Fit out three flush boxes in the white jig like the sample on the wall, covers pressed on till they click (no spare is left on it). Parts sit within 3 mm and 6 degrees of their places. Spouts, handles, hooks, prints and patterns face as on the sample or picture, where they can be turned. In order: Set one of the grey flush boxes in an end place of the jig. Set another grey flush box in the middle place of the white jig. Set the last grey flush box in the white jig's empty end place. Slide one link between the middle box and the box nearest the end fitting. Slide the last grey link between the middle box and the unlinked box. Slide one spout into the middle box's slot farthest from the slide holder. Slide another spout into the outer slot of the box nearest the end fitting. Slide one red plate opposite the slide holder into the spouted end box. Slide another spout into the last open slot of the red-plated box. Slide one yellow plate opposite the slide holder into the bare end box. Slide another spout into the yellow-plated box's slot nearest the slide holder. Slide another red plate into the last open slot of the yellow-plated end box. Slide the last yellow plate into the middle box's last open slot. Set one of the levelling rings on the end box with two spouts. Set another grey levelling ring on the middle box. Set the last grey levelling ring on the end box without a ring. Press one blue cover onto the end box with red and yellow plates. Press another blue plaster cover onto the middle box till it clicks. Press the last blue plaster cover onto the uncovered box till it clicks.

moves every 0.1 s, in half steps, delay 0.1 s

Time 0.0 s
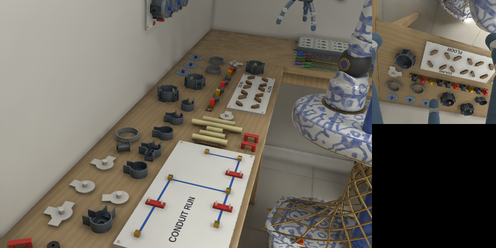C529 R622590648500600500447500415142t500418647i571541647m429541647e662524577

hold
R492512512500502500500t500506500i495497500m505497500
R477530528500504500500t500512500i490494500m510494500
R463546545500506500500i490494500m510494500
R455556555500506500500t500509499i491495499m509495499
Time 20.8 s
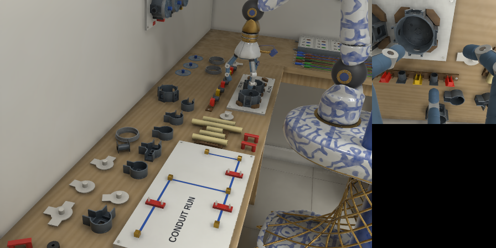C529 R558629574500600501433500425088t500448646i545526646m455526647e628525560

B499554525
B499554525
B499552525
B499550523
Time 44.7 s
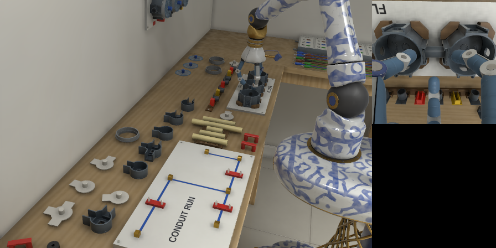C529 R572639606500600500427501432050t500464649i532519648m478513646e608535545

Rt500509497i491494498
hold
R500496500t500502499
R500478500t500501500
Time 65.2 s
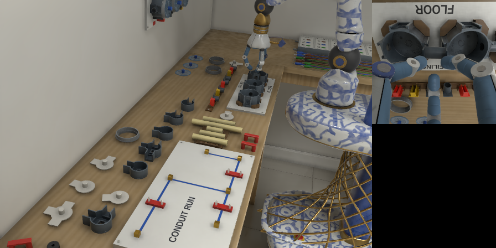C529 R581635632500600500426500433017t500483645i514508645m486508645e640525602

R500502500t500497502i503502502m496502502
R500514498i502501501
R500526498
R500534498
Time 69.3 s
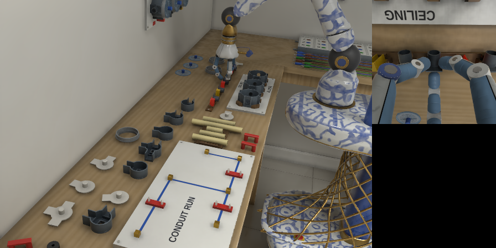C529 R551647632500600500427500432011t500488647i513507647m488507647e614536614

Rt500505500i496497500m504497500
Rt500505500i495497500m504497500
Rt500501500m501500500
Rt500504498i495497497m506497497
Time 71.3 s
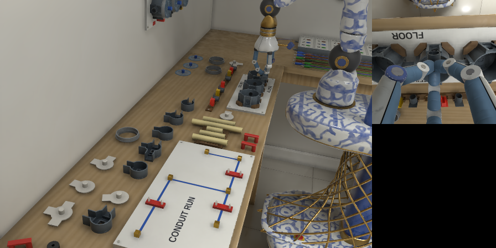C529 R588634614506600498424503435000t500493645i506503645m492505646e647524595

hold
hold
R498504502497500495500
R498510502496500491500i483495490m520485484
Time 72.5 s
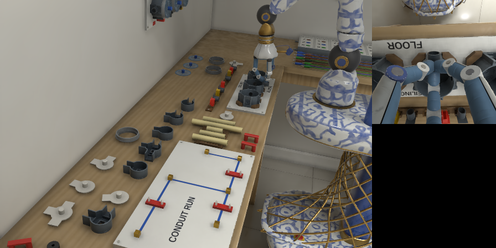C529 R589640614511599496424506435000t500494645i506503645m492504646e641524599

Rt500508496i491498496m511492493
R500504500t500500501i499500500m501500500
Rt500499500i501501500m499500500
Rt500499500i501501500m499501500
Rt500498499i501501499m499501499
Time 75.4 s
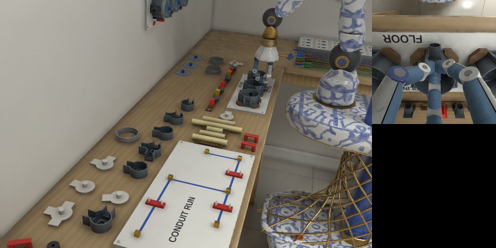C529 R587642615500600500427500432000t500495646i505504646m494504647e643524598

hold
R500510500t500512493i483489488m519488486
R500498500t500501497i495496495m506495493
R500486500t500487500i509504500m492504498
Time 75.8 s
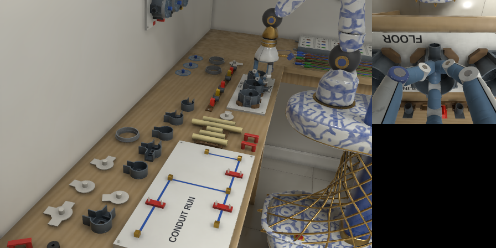C529 R587642615501600500427501432000t500494646i506504646m494504647e644524598

R502480500t500484501i514508501m486508500
R500484500
hold
hold
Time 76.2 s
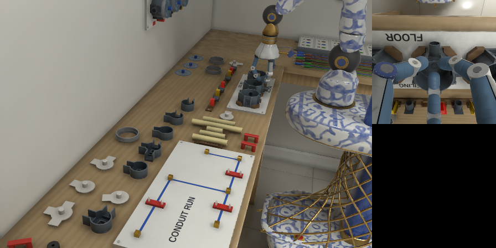C529 R587639615501600500427500432025t500479647i517510647m483510647e646524596

hold
R475482499
R448466497
R421470495
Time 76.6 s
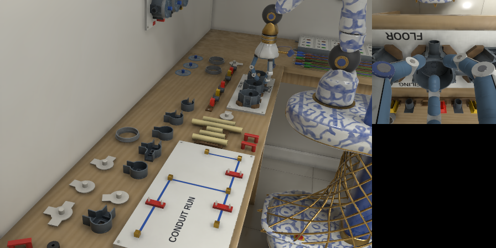C529 R582636615501600500427500432029t500478647i520511647m480511647e644524597

R402486493
R390498493500500502500
R390502492
R394506491
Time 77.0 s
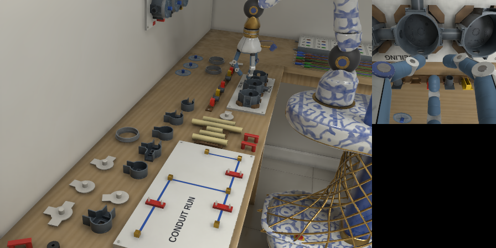C529 R563634613501600500426501432029t500478647i520511647m480512647e628528603

R400514493500502502500
R425530494
R456542497
R482530500
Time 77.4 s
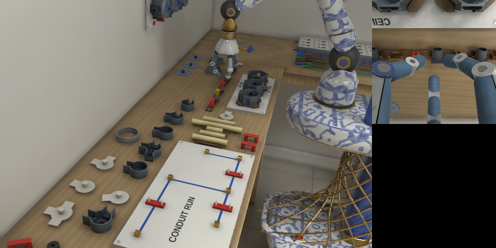C529 R545638611501600500426501433029t500478647i520512647m480512647e614535607

R494512499
hold
hold
R500522502t500504500i497498500m503498500
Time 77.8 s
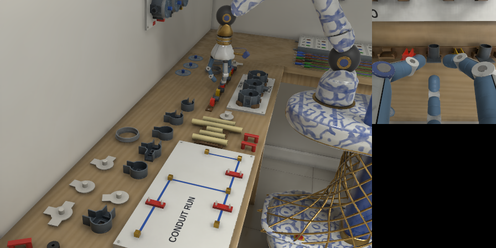C529 R544641611500600500426500433029t500478647i520512647m480512647e613535607

R502540502500498502500t500506500i495497500m505497500
R500532502t500506500
Rt500506499i495497499m505497499
Rt500506499i495497499m505497499
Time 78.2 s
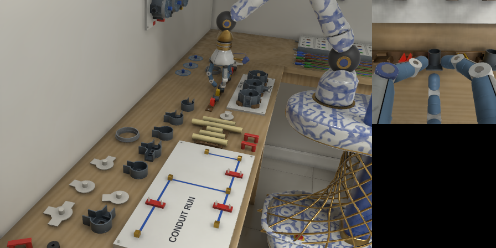C529 R544647611499600500426500432019t500484647i515509647m484509647e610537608

R500500500t500506500i495497500m505497500
Ri496497500
Rt500504500i496497500m504498500
Rt500505500i495497500m505497500
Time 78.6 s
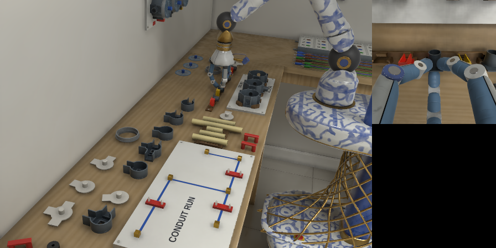C529 R544647611499600500426500432007t500490647i511506647m489506647e610537608

Rt500505500i499500500m505497500
Rt500503498i495497497m504497497
Rt500509494i487492491m512493491
R500496500t500515490i480488486m519489485
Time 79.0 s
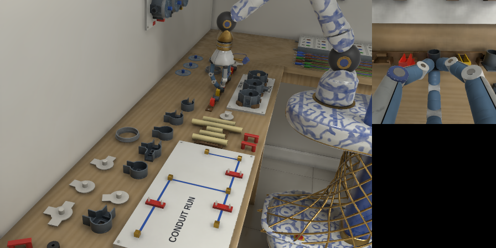C529 R544647611499600500426500432004t500491647i510506647m491505647e610537608

R500470500t500512493i484490490m515491490
R500440500500502500500t500514492i482489488m516491489
R505422493498514500500t500515491i480488486m518490487
R514424481498530500500t500516490m520487485
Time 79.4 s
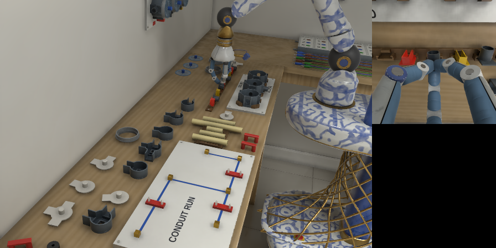C529 R544638611499600500425499433000t500493646i507502645m493505646e616533606

R529448463498554500500i482492488
R540474448498578498500t500515491
R545492443496590499500i481491486
R546498441496594499500
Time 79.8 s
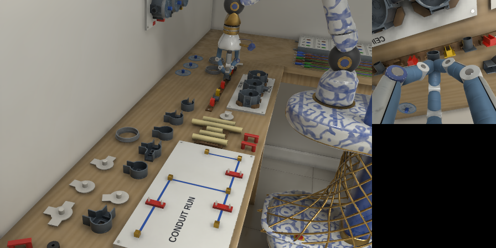C529 R551629603499600499404498472000t500493646i507502645m493505646e625529600

R546500439495594497500
R546500439495594497500
R546504441495594495500
R545508443493588495500
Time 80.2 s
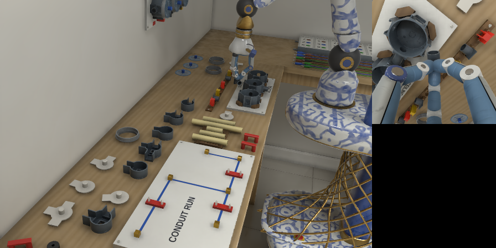C529 R561629590498600497407500538000t500493646i506502645m493505646e633526595

R535522453495572497500
R524532468498550498500
R513524485498526498500
R505510495498510498500t500512493i484492490m517489488
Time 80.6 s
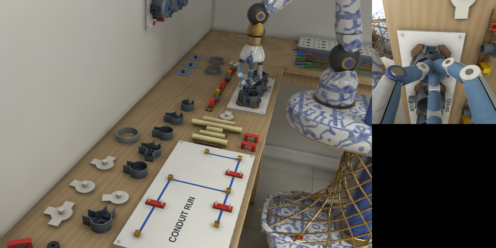C529 R567634582498600495434503575000t500493646i506502645m493505646e635525593

Rt500510494i486494491m515490489
Rt500510495i487494492m514490490
Rt500511494
R498502502494504501500
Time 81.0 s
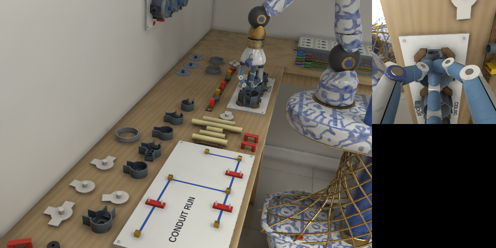C529 R568635581499600494436504577000t500493646i507502645m493505646e635525594

R498506502490508502500
R498508502492508502500
R500510500
R500512500
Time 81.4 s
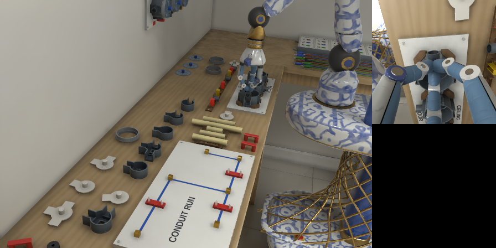C529 R567636581497599489439507579000t500493646i507502645m493505646e634526594

R500514502
R502518502t500512493i486494491
R500520502t500514492i484493490m517490489
R500514500t500516491i482492488m519489487
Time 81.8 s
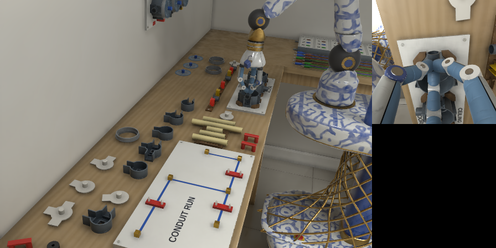C529 R568639582497599489439507579000t500492646i507502645m492504646e633526594

Rt500516490i481491487m519488486
R500504500
hold
Rt500512493i486493491m515491490
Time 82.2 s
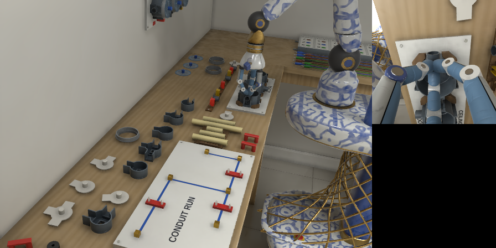C529 R568640582497599489439507579000t500493646i506502645m493504645e632526594

R500504502t500504498i495498497m505497497
Rt500499500i501500500m499500500
R500504500t500499500i501501500m499501500
R500504500t500498500i501501500m499501500
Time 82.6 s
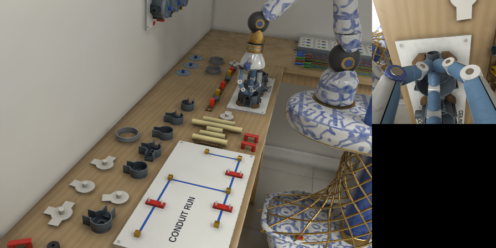C529 R568640582497599489439507579002t500491646i508502645m491505646e632526594

Rt500498500i501502500m498501500
R500500502t500493500i505504500m495503500
R500486502t500490500i508507501m493504500
R500472500i508507501
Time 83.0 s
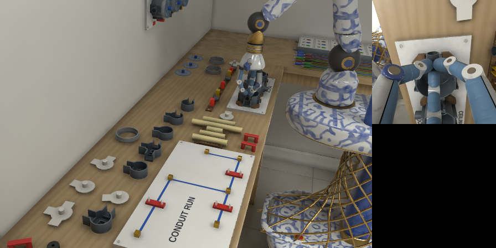C529 R568639582497599489439507579012t500485646i512505645m487508646e633526594

R500476500t500496501i504504502m497502501
Ri501501501
hold
hold
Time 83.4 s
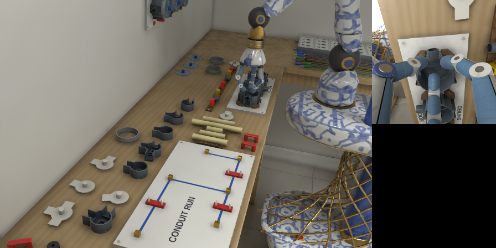C529 R568636582497599489439507579022t500481647i516509647m484510647e635526594

R502500500506496499500t500503500i497498500m502498500
R502500502512490497500t500506500i495497500m504497500
R503500503514488497500m505497500
R503498503514488497500t500506500i495497500m505497500
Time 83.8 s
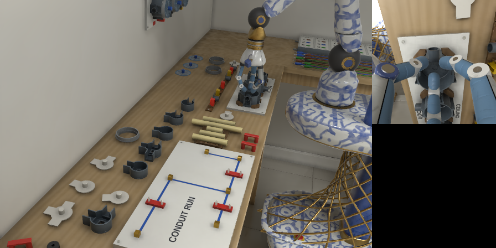C529 R568636582499600494436504577015t500485647i513507647m486508647e634526594

Rt500506500i495497500m505497500
Rt500506500i495497500m505497500
R500500502t500506500i495497500m505497500
R500502502t500505500i495497500m505497500
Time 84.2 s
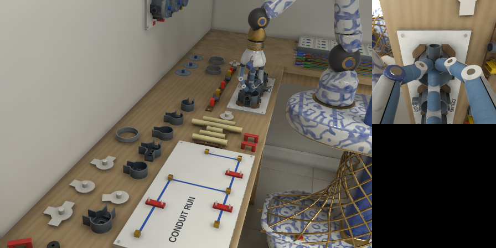C529 R568636583500600499433501574002t500492647i508504647m492505647e634526593

R500512500t500504498i495497497m505497497
R500524500t500506497i493496496m507496496
R502532500t500508496i491494495m509495495
R502534502t500514492i483490489m517490489
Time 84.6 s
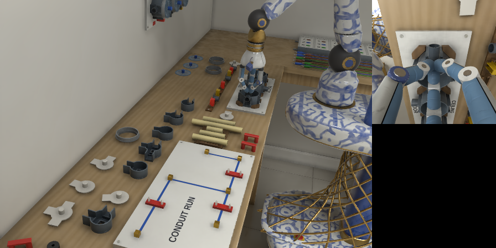C529 R568640583500600499433501574000t500493647i506504647m493504647e631526593

R502532502t500519489i477487484m522487484
R502532502i478487484m522487484
R502526500
R502526502502500498500t500517490
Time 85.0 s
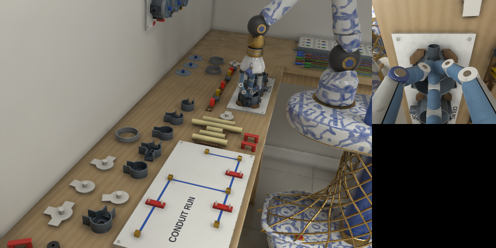C529 R568642583499600499433500574000t500495646i505504646m494504647e630527593

hold
hold
R500510502t500516491
R500498500t500508495i488491491m514492490
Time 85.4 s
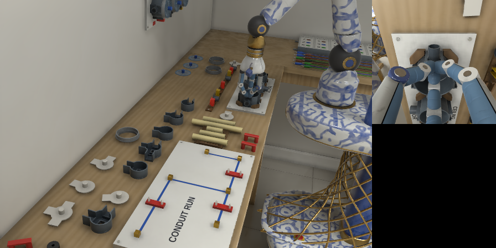C529 R568642583499600499433500574000t500495646i504504646m494504647e630527593

R500488500t500494499i503500498m499500497
R502480500t500484500i513506500m488507499
R502484500t500485500i514508500m487508500
hold
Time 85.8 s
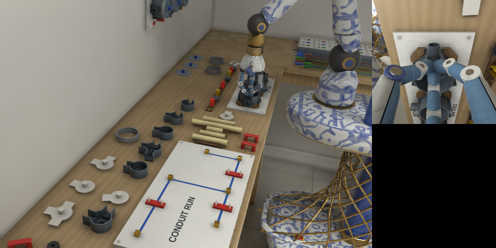C529 R569639583500600500433500574010t500485646i510506645m489506645e632526593

R498498500
hold
R498496500500496500500t500498500m498501500
R484484500500478500500
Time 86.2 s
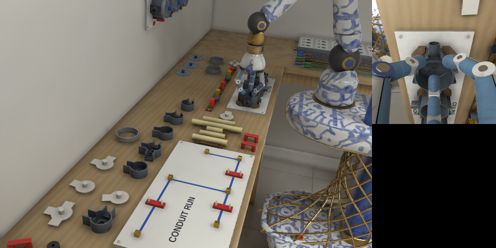C529 R568639583500600500432500574029t500478646i520511646m481511646e632526593

R467470499500458500500i501500500
R450474497500436500500
R439486495500420500500
R431496495500410500500
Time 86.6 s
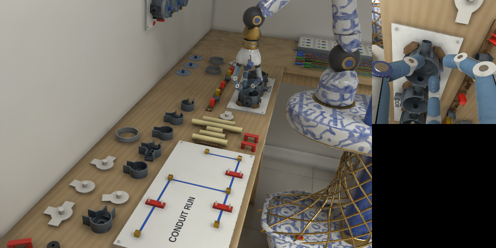C529 R561634582500600500411500545031t500476646i520511646m480512646e626528594

R432500497500410500500
R432502497500408500500e443526521
R431502495498408502500
R433508494498412502500
